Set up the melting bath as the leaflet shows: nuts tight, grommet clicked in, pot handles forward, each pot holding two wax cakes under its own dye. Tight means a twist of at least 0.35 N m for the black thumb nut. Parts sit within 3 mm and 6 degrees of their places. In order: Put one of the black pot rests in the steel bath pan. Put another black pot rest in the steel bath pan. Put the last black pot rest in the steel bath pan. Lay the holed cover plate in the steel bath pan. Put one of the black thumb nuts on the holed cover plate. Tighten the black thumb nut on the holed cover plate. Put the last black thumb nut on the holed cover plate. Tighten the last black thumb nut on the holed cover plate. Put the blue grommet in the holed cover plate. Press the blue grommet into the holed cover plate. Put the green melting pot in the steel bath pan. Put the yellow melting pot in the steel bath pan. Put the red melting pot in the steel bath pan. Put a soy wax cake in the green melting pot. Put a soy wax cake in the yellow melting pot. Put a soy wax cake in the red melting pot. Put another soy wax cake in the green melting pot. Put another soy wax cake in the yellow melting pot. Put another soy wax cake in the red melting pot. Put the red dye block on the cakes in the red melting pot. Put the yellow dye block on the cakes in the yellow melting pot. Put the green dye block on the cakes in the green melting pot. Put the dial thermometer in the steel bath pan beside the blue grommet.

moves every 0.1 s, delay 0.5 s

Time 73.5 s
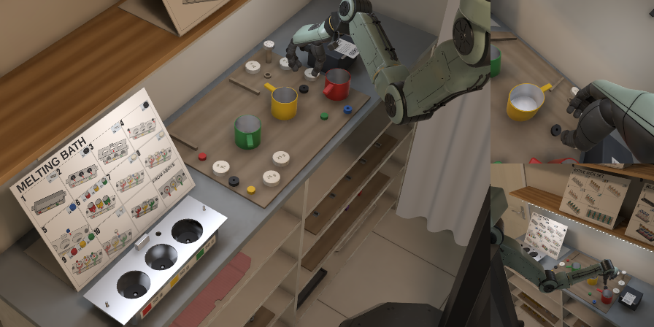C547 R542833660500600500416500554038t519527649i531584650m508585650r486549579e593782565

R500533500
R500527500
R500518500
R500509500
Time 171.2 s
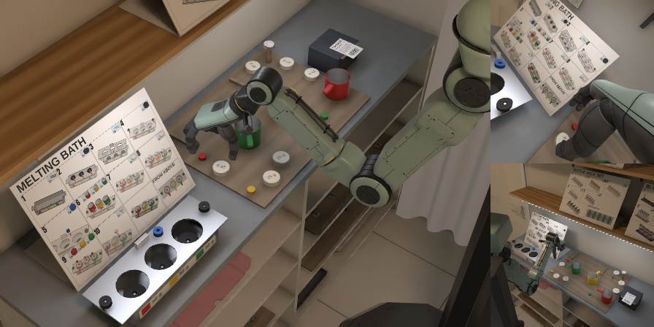C547 R478827573499600501404499528083t519505648i531607650m508607650r486549580e573814533

R520500534500482499500
R519500533500482499500
R515500527500486500500
R510499519500490500500
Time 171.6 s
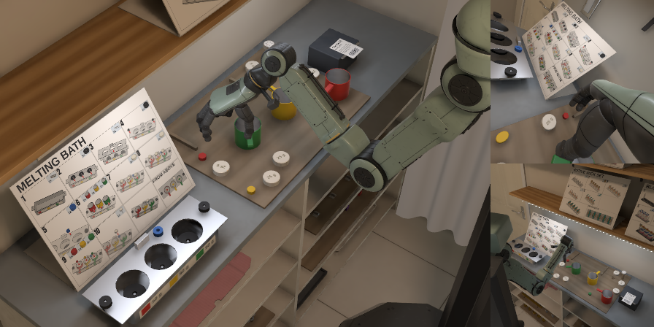C547 R487827588499600500400499499083t519505648i531607650m508607650r486549580e574812543

R505499509
R502500503500499499500
hold
hold
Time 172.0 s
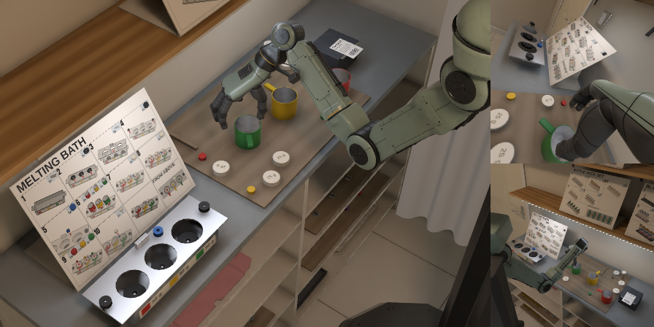C547 R496827603500600500404500471083t519505648i531607650m508607650r486549580e573806556

hold
hold
hold
R500500499500504500500
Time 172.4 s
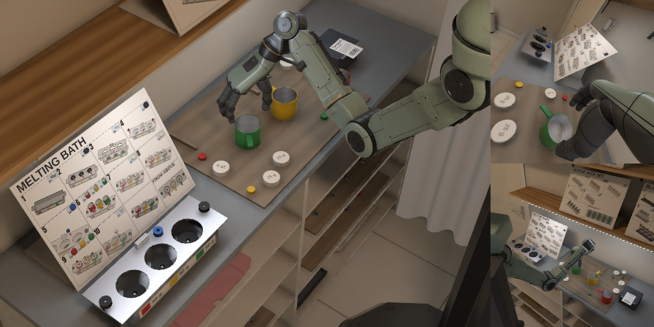C547 R499827608500600500407500462083t519505648i531607650m508607650r486549580e572804561

R500500499500509500500
R500500499500513500500
R500500499500516500500
R500500500500517500500
R500500499500517500500
